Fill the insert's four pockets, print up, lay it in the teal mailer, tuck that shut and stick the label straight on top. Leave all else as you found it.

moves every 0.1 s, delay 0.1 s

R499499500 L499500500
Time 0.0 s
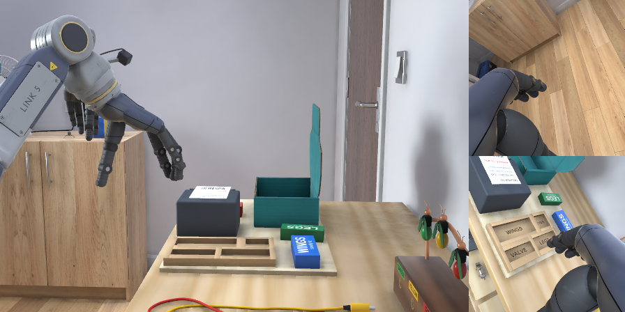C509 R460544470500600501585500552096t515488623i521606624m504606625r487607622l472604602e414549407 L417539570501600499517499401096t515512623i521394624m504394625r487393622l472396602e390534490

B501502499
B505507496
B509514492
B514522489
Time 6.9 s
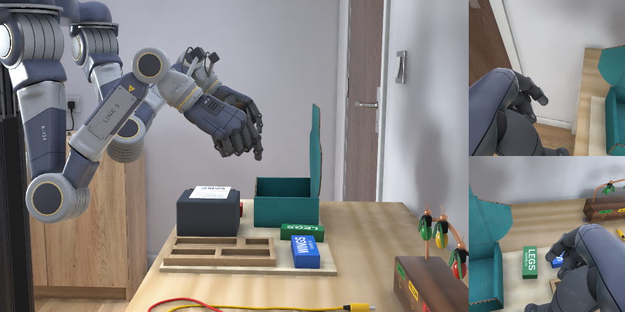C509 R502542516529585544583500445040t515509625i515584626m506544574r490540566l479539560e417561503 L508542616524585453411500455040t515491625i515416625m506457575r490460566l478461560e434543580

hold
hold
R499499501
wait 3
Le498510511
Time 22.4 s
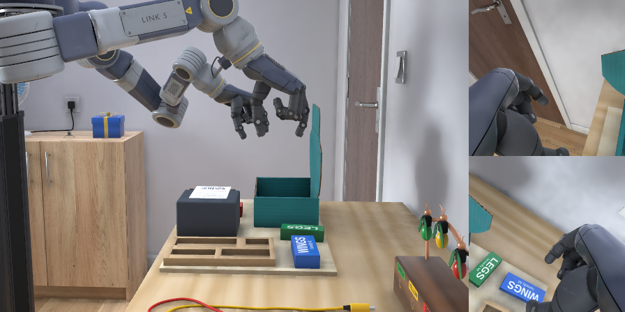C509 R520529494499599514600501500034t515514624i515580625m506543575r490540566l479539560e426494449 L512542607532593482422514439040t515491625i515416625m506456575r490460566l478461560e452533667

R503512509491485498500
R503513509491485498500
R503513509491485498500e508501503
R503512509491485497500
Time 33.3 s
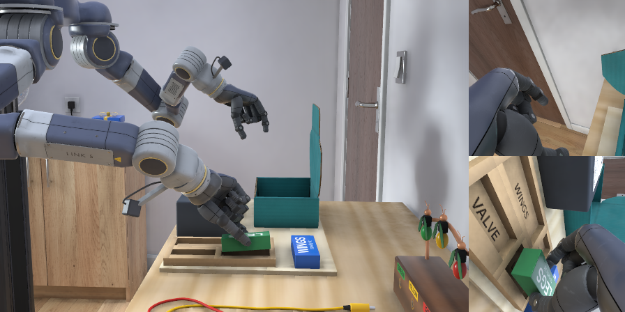C509 R503574485570571490505509600019t515523624i515569625m507545563r490542556l478542551e394524453 L512542607532593482422514439040t515491625i515416625m506456575r490460566l478461560e452533667

Rt501511498
Rr500500499
hold
R499500500
R499502501t500509498i501491498
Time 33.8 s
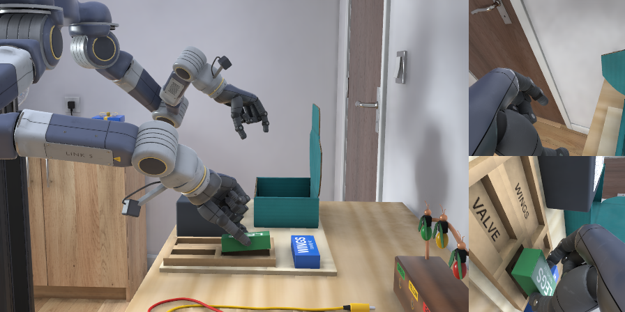C509 R503574485570571490505509599019t515523624i515569625m507545563r490543556l478542551e394524454 L512542607532593482422514439040t515491625i515416625m506456575r490460566l478461560e452533667

R499503501500501501500
R499504501i501492498
R499503502
R498501503t501510498i502491498
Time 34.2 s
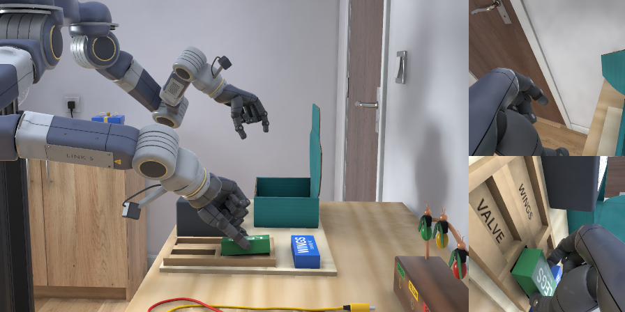C509 R503576485569572490505509599019t515523624i515569625m507545563r490543556l478542551e394525454 L512542607532593482422514439040t515491625i515416625m506456575r490460566l478461560e452533667

R497500502503500499500t501511498i502489498
R498500499508500499500t501512497i502488497
R499501497508499501500
R500501499504499503500
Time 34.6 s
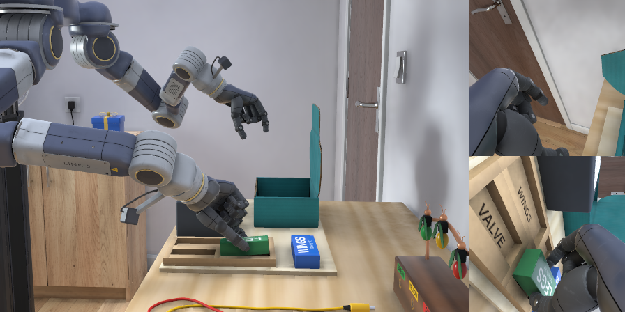C509 R503577485569573496505500600019t515523624i516569625m507545563r490543556l478542551e393528456 L512542607532593482422514439040t515491625i515416625m506456575r490460566l478461560e452533667

R501501500501500504500
R501502500500500505500t501514497i501487497
R500503500500500504500t501515497i501486497
R500504501
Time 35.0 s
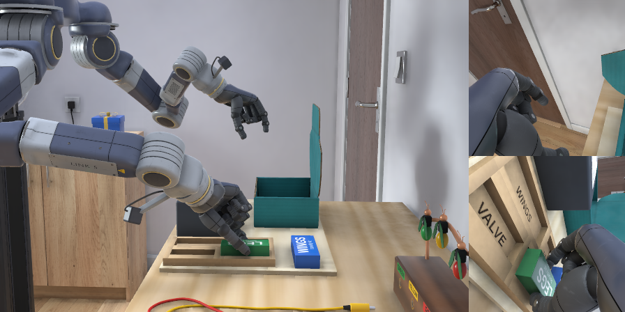C509 R503578485564577497505500600019t515523624i515568625m507545563r490543556l478542551e396527455 L513542607532593482422514439040t515491625i515416625m506456575r490460566l478461560e452533667

R499504501t501507499i501493499
R499502501t501500500i501500500
Rt501498500i501501500
Rt501497500i501503500
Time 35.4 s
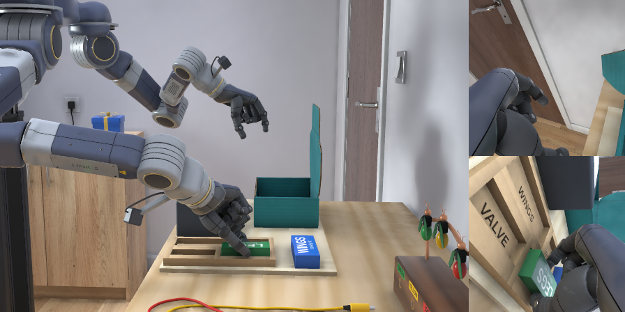C509 R503579485564577497505500600020t514522624i515569625m507545563r490543556l478542551e397527455 L512542607532593482422514439040t515491625i515416625m506456575r490460566l478461560e452533667

Rt501497500i501503500
hold
Ri501503500
Rt501498500i500504500
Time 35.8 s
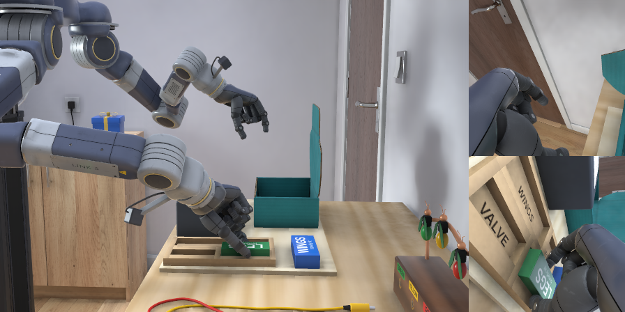C509 R503579485564577497505499600023t514520624i515570625m507545563r490543556l478542551e397527455 L512542607532593482422514439040t515491625i515416625m506457575r490460566l478461560e452533667

hold
Ri501504501
Rt502498500
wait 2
R499493501t502490500i501514500m500499504r500499504l501498502e502493496
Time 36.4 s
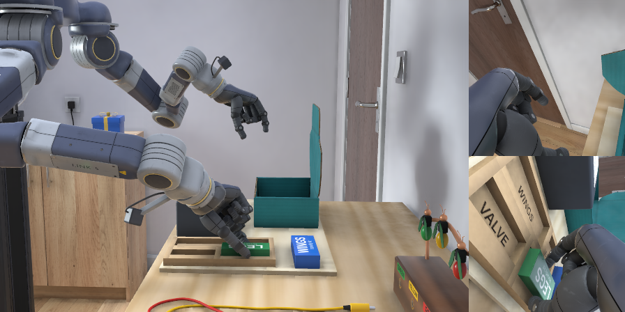C509 R503578485564577497505499600026t515518624i515572625m507545563r490543556l478542551e397527455 L512542607532593482422514439040t515491625i515416625m506457575r490460566l478461560e452533667

R500485501500501501500t502488500i501517500m500499506l501498503e502488493
R506483502500505500500t500493501i500510500m500500506r500497504l500498506
R511487503500509500500t499500500i499500500m500500506r500499505
R512492503499513501500i499496500m500500505r500499505
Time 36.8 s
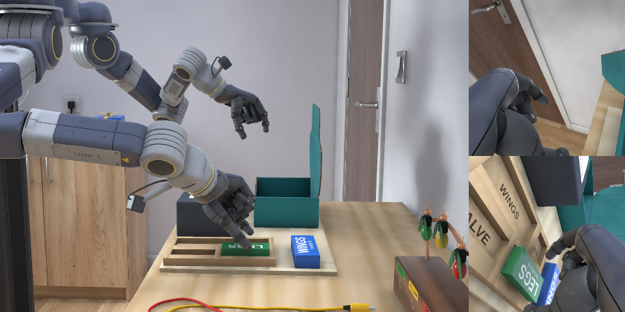C509 R506573485563577493512499599042t516508624i516586625m507544570r490540561l478539557e398523452 L512542607532593482422514439040t515491625i515416625m506456575r490460566l478461560e452533667

R511496502499517501500t499502500m500500504r500500504l501500502
R510497502500518500500l501500502
R509498503500518500500e511480492
R509498503500518501500r500500501e515480492
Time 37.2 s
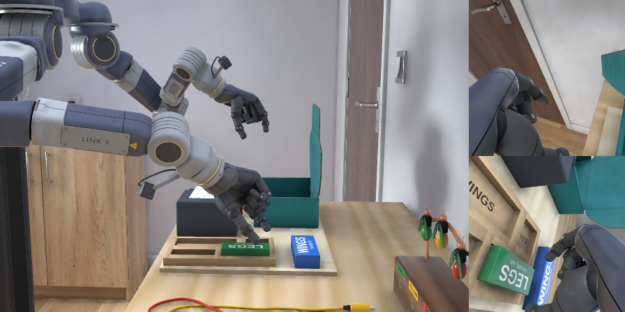C509 R510572485558578478535500594039t515510624i515583625m507544574r490540565l479539559e400519450 L512542607532593482422514439040t515491625i515416625m506456575r490460566l478461560e452533667

R508498504501518501500e513496499
R508498504501518500500
R509498503501519500500
R509498501500519501500
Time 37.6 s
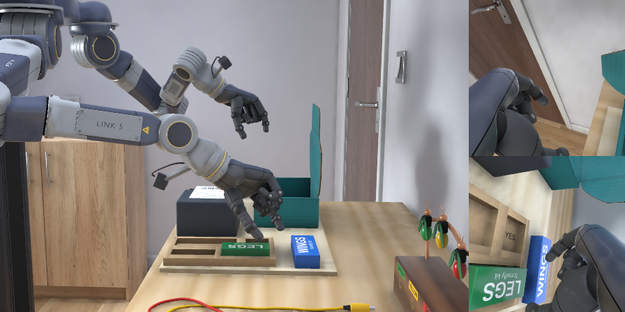C509 R515571486548579462562500579038t515510624i515583625m507544574r490540566l479539559e406521452 L512542607532593482422514439040t515491625i515416625m506456575r490460566l478461560e452533667

R509498501500519501500
R508499501500519500500
R508499501500519500500
R509498501500518500500
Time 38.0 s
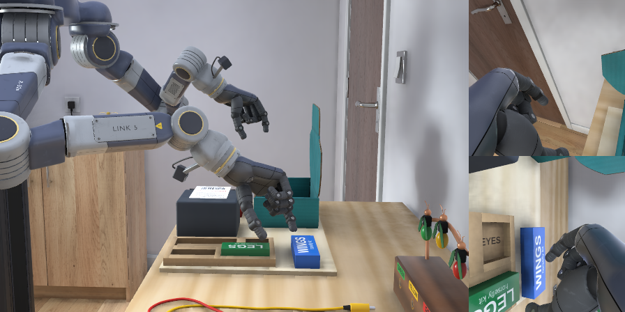C509 R518571486536580452580500561038t515510624i515583625m507544574r490540566l479539559e409532458 L512542607532593482422514439040t515491625i515416625m506456575r490460566l478461560e452533667

R509499502500518500500
R509499502500518500500
R509499502500518500500e527505513
R510499501501518501500
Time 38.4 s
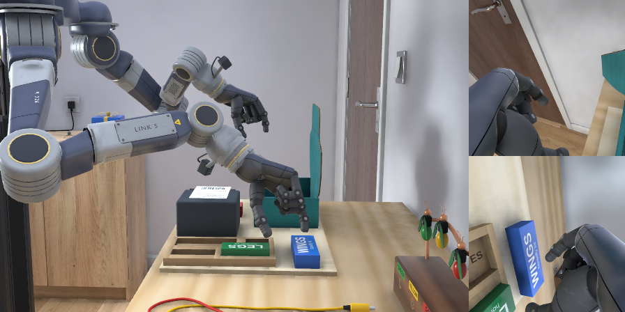C509 R522571486519581444594500533038t515510624i515583625m507544574r490540566l479539559e421540467 L512542607532593482422514439040t515491625i515416625m506456575r490460566l478461560e452533667

R510499501501518500500
R511499501500518500500
R512500502500518500500
R512502502500514500500
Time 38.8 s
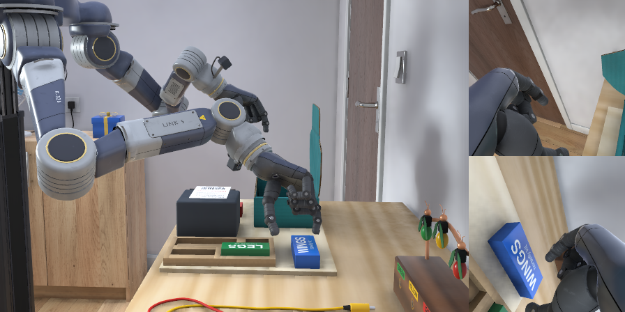C509 R527571486504582442600501509038t515510624i515583625m507544574r490540566l479539559e431540472 L512542607532593482422514439040t515491625i515416625m506456575r490460566l478461560e452533667

R511504501500510500500
R507502500
R501500500500501499500
hold
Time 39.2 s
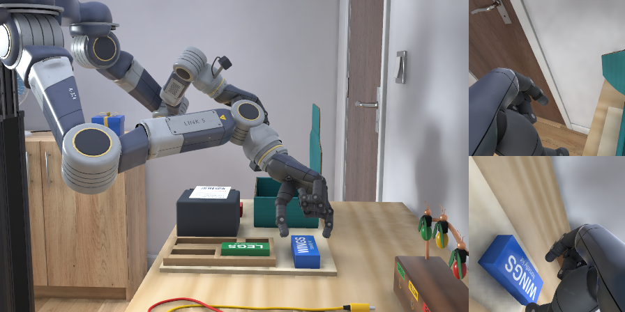C509 R531572487497582443600501496038t515510624i515583625m507544574r490540566l479539559e439538477 L513542607532593482422514439040t515491625i515416625m506456575r490460566l478461560e452533667

R499499500500500500500
hold
hold
R499500500
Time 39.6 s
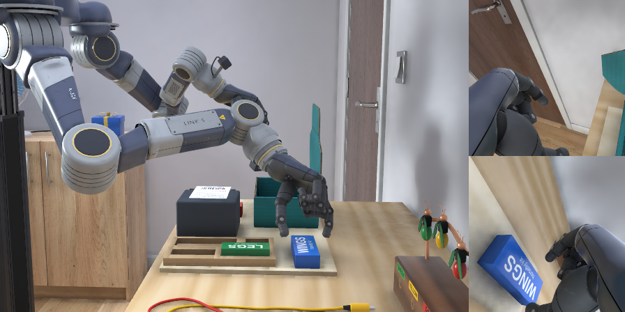C509 R531572487497582443600501496038t515510624i515583625m507544574r490540566l479539559e439538477 L513542607532593481422514439040t515491625i515416625m506456575r490460566l478461560e452533667

hold
R498500499
hold
hold
hold
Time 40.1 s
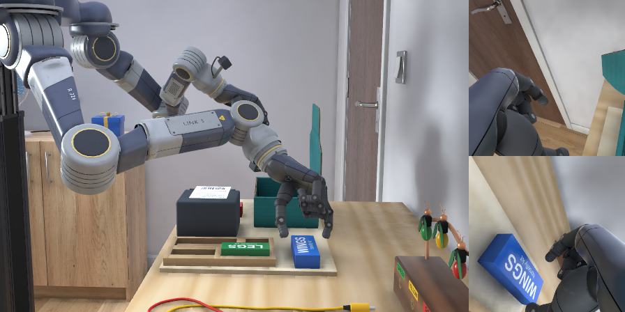C509 R530572486497582443600501496038t515510624i515583625m507544574r490540566l479539559e439539476 L512542607532593482422514439040t515491625i515416625m506456575r490460566l478461560e452533667

R499506500t500502500i500497500
R499513499500500499500t500508500i500492500m500500499r500500498l500500499
R499516499t500503500i500497500m499500500r500501500l501500500
R499514500t500499500i500501500r500500501l500500501
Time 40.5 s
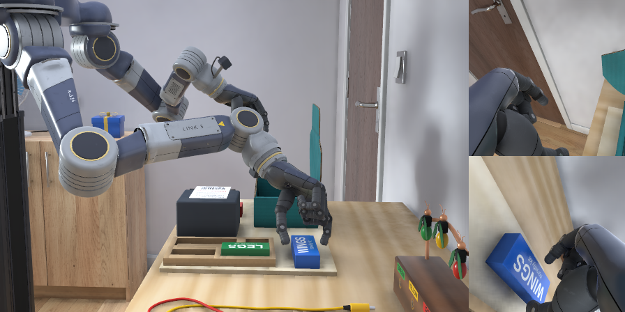C509 R530576486497582443600500496032t515515624i515578625m507544573r490540565l479539559e438540477 L512542607532593481422514439040t515491625i515416625m506456575r490460566l478461560e452533667

R499508501t500497500m500500501r500500501l500500501e501499500
Ri500502500
hold
Rt500505500i500496500
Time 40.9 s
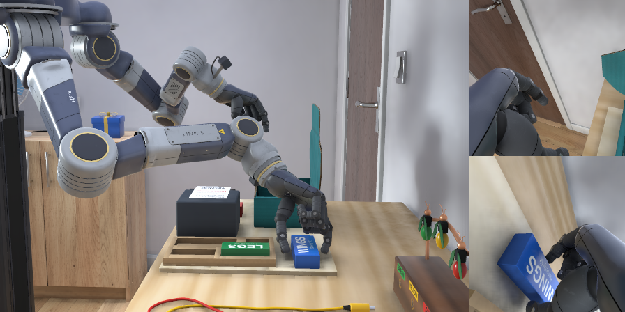C509 R530579486498582443600500496035t515512624i515581625m506544574r490540566l479539560e437540477 L512542607532593482422514439040t515491625i515416625m506456575r490460566l478461560e452533667

R499499500i500495500
Rt500505500i500495500
Rt500504500i500495500
Rt500504500i500495500
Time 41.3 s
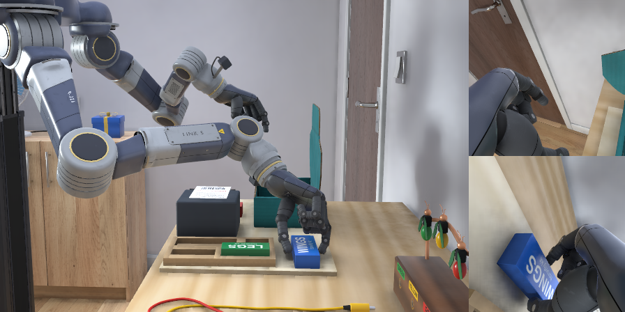C509 R530579486498582443600500496028t515517624i515576625m506544574r490540566l479539560e437540477 L512542607532593482422514439040t515491625i515416625m506456575r490460566l478461560e452533667

Rt500504500
Ri500496499
Rt501509498i501490498m500500498r500500498l500500498
Rt501516496i502484496m500500497r500500497l501500497
Rm500500497r500500497
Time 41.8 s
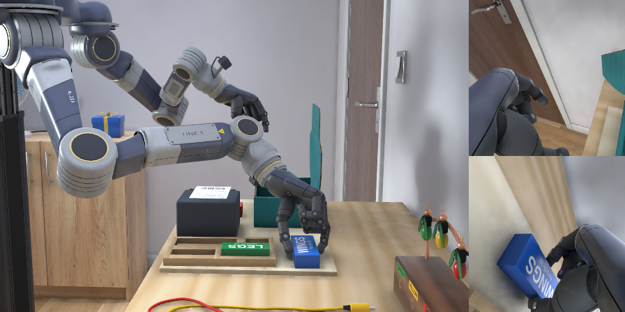C509 R530579486498582443600500496024t515520625i515573625m506544574r490540566l478539559e437540477 L512542607532593482422514439040t515491625i515416625m506456575r490460566l478461560e452533667

Rt501516497i502484497m500500497r500500497l501501497
Rt501516497m500500497r500500497
Rm500500497r500500497l500500498
Rt501515497m500500497r500500497l500500498
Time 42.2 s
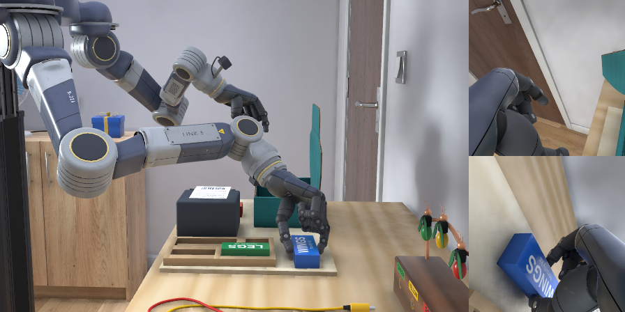C509 R530579486498582443600500496022t515521624i516572625m506544569r490540561l479540555e437540477 L512542607532593482422514439040t515491625i515416625m506457575r490460566l478461560e452533667

Rt501513498i501487497m500500497l500500498
Rt501511498i501488497m500500497r500501497l500501498
Rt501510498i501490498m500500497l500501498
Rt501510498i501491498
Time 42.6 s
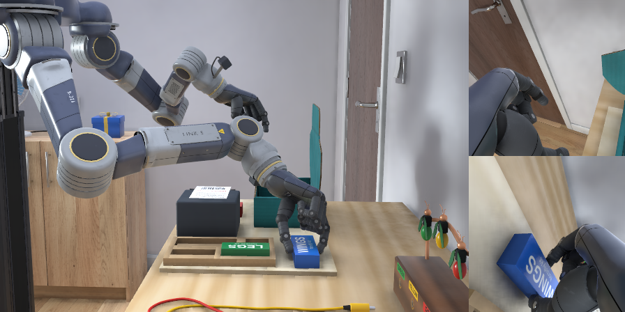C509 R530579486498582443600500496023t515520624i515572625m506544565r490541558l479540553e437540477 L512542607532593482422514439040t515491625i515416625m506456575r490460566l478461560e452533667

Rm500501498r499501499l500501499
Ri501490498
Rt501512498i501488498r500501499
R498493501500499500500t501513498r500502499
R496484501500497500500
R492480502500492499500t501512498
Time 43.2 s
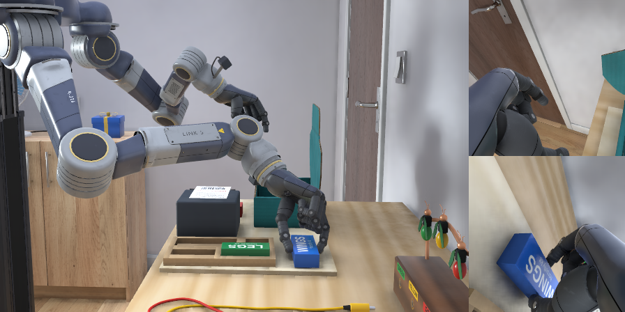C509 R530578486498582443600500496023t515520624i515572625m506545563r490542556l478542551e437540477 L513542607532593482422514439040t515491625i515416625m506456575r490460566l478461560e452533667

R487481503501486499500t500511498i501489498
R483484505501483500500t500509498i501490498
R481488505501483499500i501491498
R481491505501483499500t501508499e472500486
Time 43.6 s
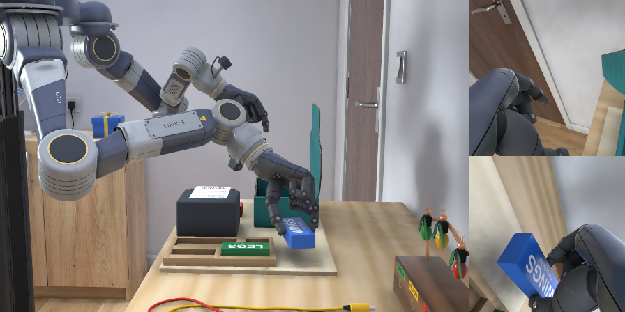C509 R526570488509582444599499515023t515521624i515572625m506545563r490543556l478542551e429540472 L512542607532593481422514439040t515491625i515416625m506456575r490460566l478461560e452533667

R481493505501482500500t501509499
R482495504501482500500t501511498i501489498
R482497504501482499500t501513498
R482498504501483500500
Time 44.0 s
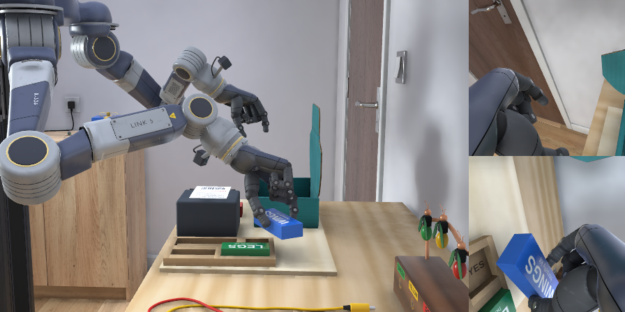C509 R517567490527583451589497545024t515520624i515572625m506545563r490543556l478542551e413540465 L512542607532593481422514439040t515491625i515416625m506457575r490460566l478461560e452533667

R483498504501483500500t501512498
R484498504502482500500
R483499504502482500500t500510498
R483499504501482500500i502490498e483472481
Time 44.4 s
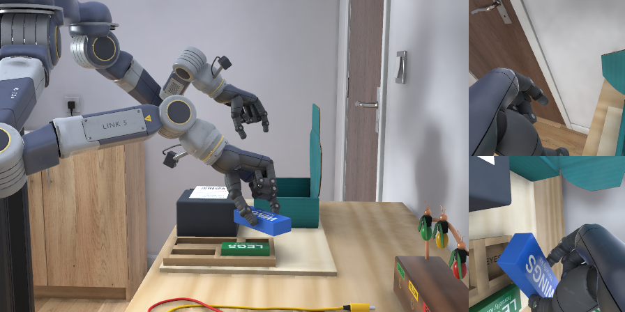C509 R511567492538583460576496565023t515521624i515572625m506545563r490543556l478542551e405535460 L512542607532593481422514439040t515491625i515416625m506456575r490460566l478461560e452533667

R483500504501482500500t500509498
R483500503501482501500
R483500503502482501500t501511498
R483501503502482501500t501513498i501488498
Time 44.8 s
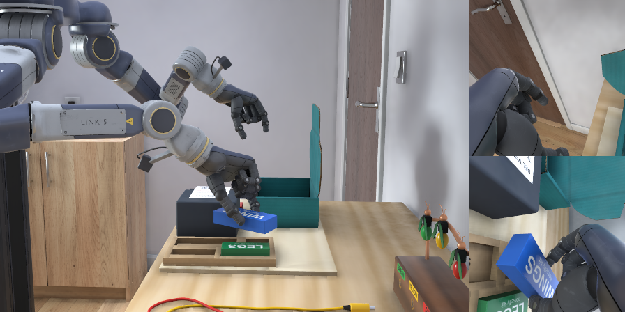C509 R504567495548584473555495583024t515520624i516572625m506545563r490543556l478542551e398522452 L512542607532593482422514439040t515491625i515416625m506456575r490460566l478461560e452533667

R483501504501482500500t501514497i501487497
R482501505501482500500i501486497
R481502505501482501500t501513498i501487497
R480504505501482501500t501512498
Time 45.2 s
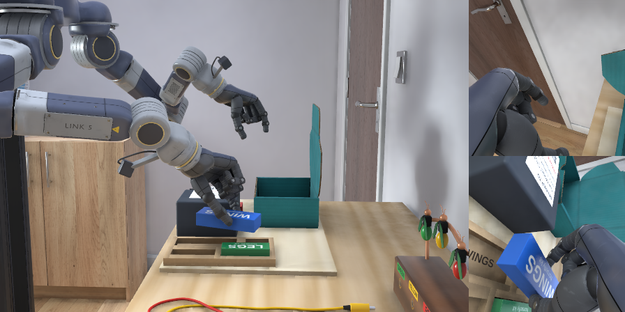C509 R497568497553584488531494595023t515521624i515572625m506545563r490543556l478542551e393517450 L512542607532593482422514439040t515491625i515416625m506456575r490460566l478461560e452533667

R479508506501482500500i502488497e494507504
R483510506501486500500t501512498i502489498
R489512504501493501500t501511498i501489498
R494511502500497501500t501512498i501488498
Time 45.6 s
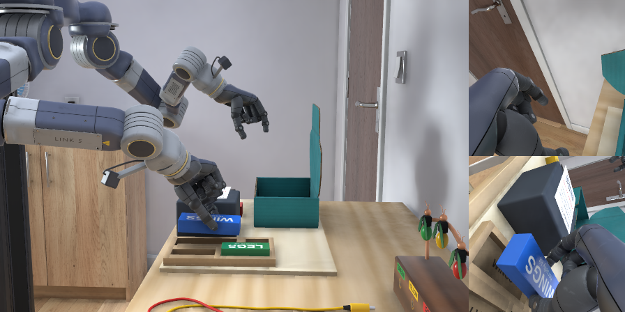C509 R489571499554584503507492599023t515520624i516572625m506545563r490543556l478542551e389520452 L512542607532593482422514439040t515491625i515416625m506456575r490460566l478461560e452533667

hold
hold
hold
R499502500501501501500t501510499i501490498
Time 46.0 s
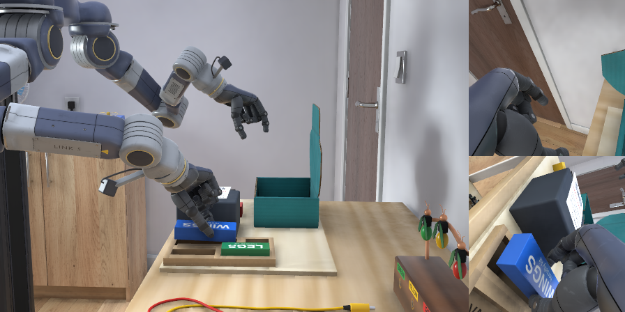C509 R487574500553585505504492600023t515520624i515572625m506545563r490543556l478542551e389522453 L512542607532593482422514439040t515491625i515416625m506456575r490460566l478461560e452533667

R499505500
R499505500501500501500i501491498
R499504500t501509498
R500502500t501508499i501492499
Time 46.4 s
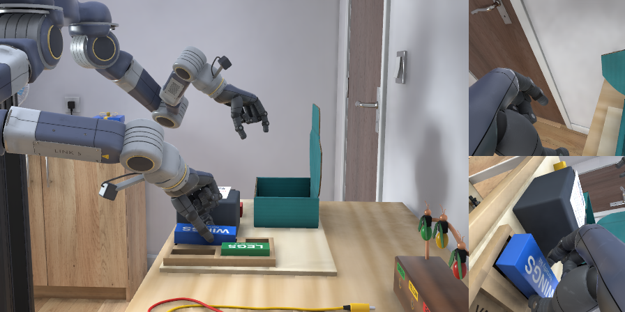C509 R487576500551586506505491599024t515520625i515572625m506545563r490543556l478542551e389523454 L512542607532593482422514439040t515491625i515416625m506456575r490460566l478461560e452533667

R501500499499500500500
R501500500495500500500t500510498i501491498
R500501502492500500500t500509498
R499501503494500498500t500508499i500492499
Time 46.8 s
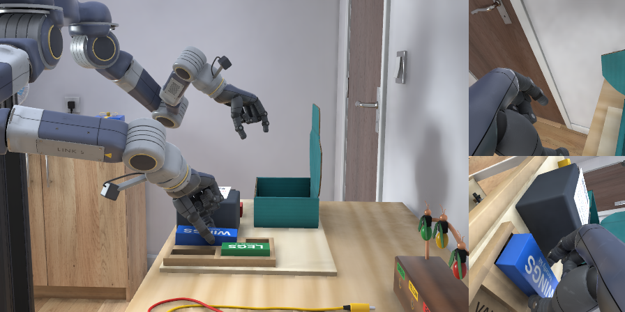C509 R488577499551586500504497600024t515520624i515572625m506545563r490543556l478542551e391521452 L512542607532593482422514439040t515491625i515416625m506456575r490460566l478461560e452533667

R498501502498500497500t501509499i501491499
R497503501500500496500t501512498i501489498
R497504501500500496500t501511498
R498504501t500509498i501492498
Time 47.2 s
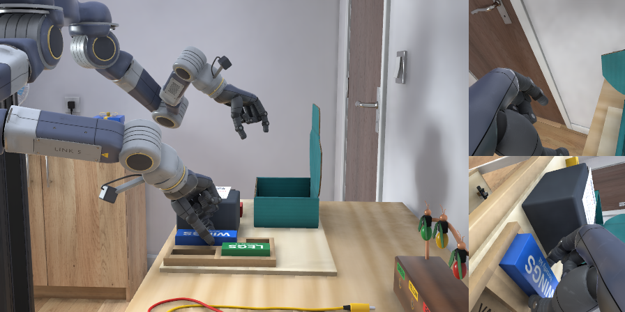C509 R487578500556583499504499600024t515520624i515572626m506545563r490543556l478542551e388523454 L512542607532593482422514439040t515491625i515416625m506456575r490460566l478461560e452533667

R499504500t500506499i501494499e501500500
Rt501502500i501498500
Rt501499500i500501500
Rt501498500i500502500
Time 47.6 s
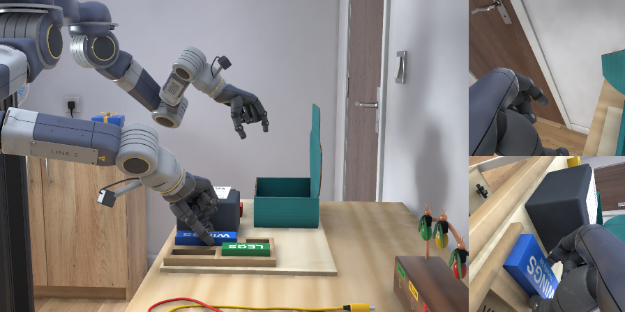C509 R487578500557582498505499600024t514519624i515572625m506545563r490543556l478542551e388523454 L512542607532593482422514439040t515491625i515416625m506456575r490460566l478461560e452533667

Rt501497500i500504500
Rt501495500i500504500
Rt502495500
Rt502494501
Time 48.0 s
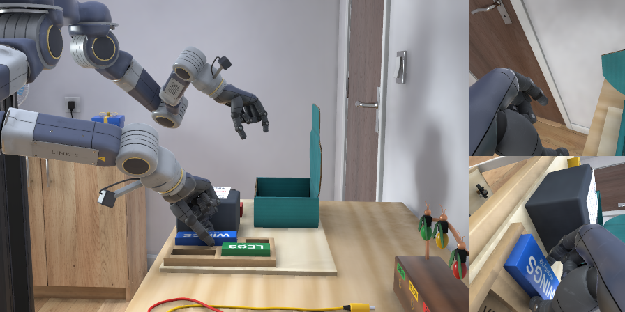C509 R487579500556583498504499600028t513518624i515577625m506545563r490543556l478542551e388523454 L512542607532593481422514439040t515491625i515416625m506456575r490460566l478461560e452533667

Rt503494501
hold
Rt504495501
Rt505495501
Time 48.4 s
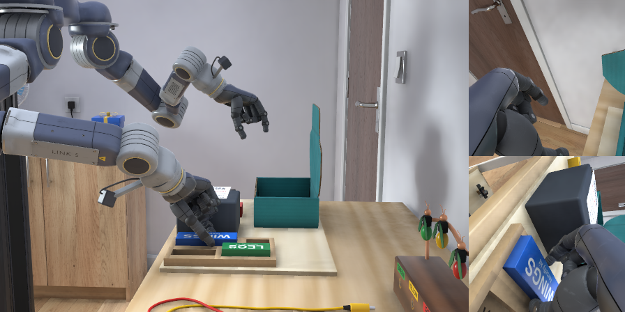C509 R487579500556583498504499600031t513515624i515577625m506545563r490543556l478542551e388523454 L512542607532593481422514439040t515491625i515416625m506456575r490460566l478461560e452533667

hold
R499501499t505495500
R499493499t506496500
R499483499t506496500
R500470501500501500500t500502500i500501500m500499503r500499502l500499501
R500461506500502500500t497504500m500499507r500500504l500500503e503479490
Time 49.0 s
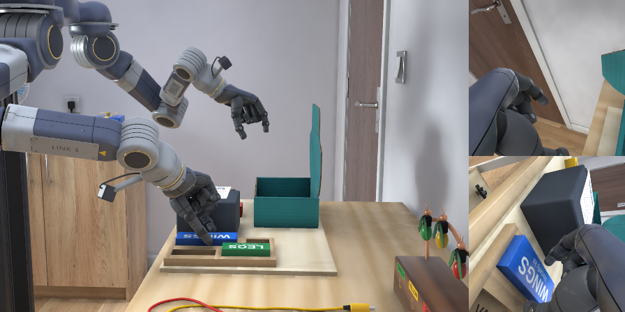C509 R487575500556583498504499600035t518511625i515577625m506545563r490543556l478542551e388521453 L513542607532593482422514439040t515491625i515416625m506456575r490460566l478461560e452533667

R500462520500503500500t497505500m500498507r500499504l500499503e508476488
R501468535500505500500t498504500i500499500m500500508r500498508l501498507e518476488
R502480546500506500500i501496500m500500505e529483491
R502492553500506499500t500508499i501490499m500500501r500499502l501499502e538496496
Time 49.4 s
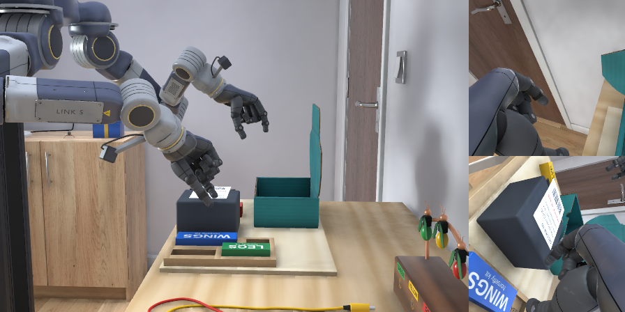C509 R488559508556583495510499600030t515515625i515578625m506543571r490542562l478540556e392511448 L512542607532593482422514439040t515491625i515416625m506456575r490460566l478461560e452533667

R501498556500507499500t500502500i500498500m500500501r500500501l500500501e543515504
R501499556500507500500t500499500i500503500e546535515
R502498555500507499500
R502499554500508499500
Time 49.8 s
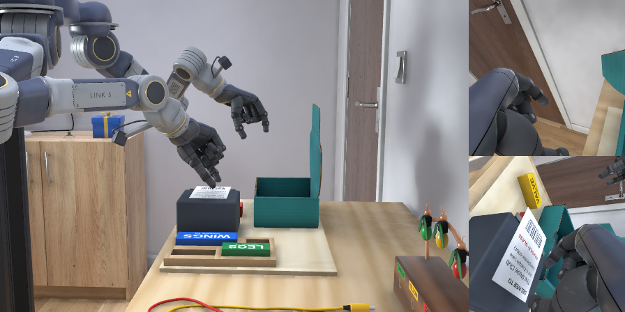C509 R489558532555583489519500598025t515519624i515574625m506543574r490541565l478539559e411517450 L513542607532593482422514439040t515491625i515416625m506456575r490460566l478461560e452533667

R502499555500508499500
R502499555500508499500
R502500554500507500500
R502503553500506500500
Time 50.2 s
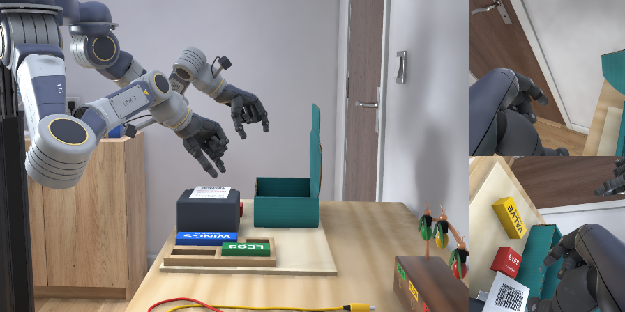C509 R490557556554582483530500595028t515517624i515576625m506543574r490541566l478539559e433535469 L513542607532593482422514439040t515491625i515416625m506456575r490460566l478461560e452533667

R501514548500505499500e530513547
R500525540500505499500e516512537
R500529523500503499500
R499526507500501499500
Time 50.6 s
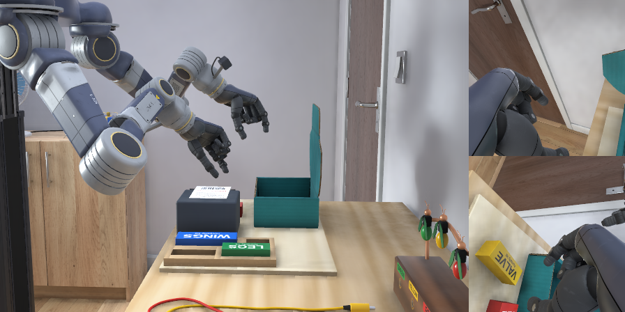C509 R491565578552583477540500592028t515517624i515576625m506543574r490541566l478539559e446543492 L513542608532593481422514439040t515491625i515416625m506456575r490460566l478461560e452533667

R499515500
hold
hold
hold
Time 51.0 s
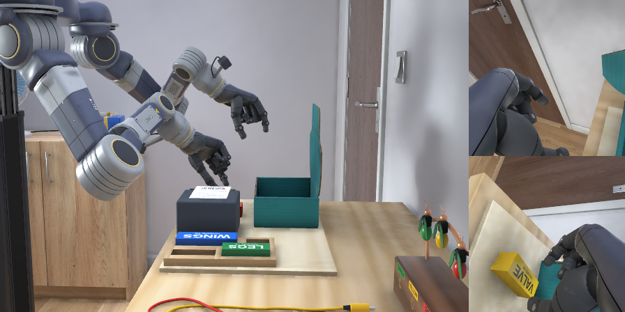C509 R491571579552582477540500592028t515517624i515576625m506543574r490541566l478539559e444545492 L512542607532593481422514439040t515491625i515416625m506456575r490460566l478461560e452533667

hold
R499500499
R500500499
hold
hold
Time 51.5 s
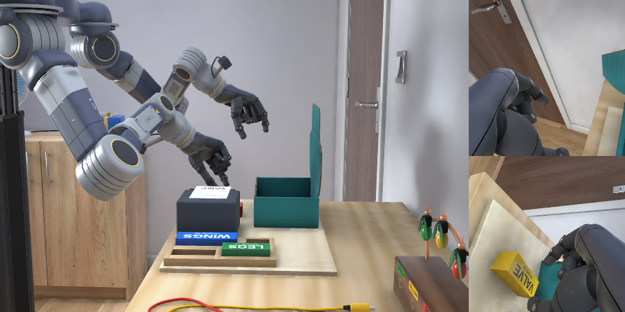C509 R491571579552582477540500592028t515517624i515576625m506543574r490541566l478539559e444545491 L512542607532593481422514439040t515491625i515416625m506457575r490460566l478461560e452533667

hold
R498507500t500503500i500498500
R498514500500500499500t500508499i500493499m500500498r500500499l501500499
R499516500t500503500i500498500m499500500r500499500l501500500
R499515500t500499500m500500501
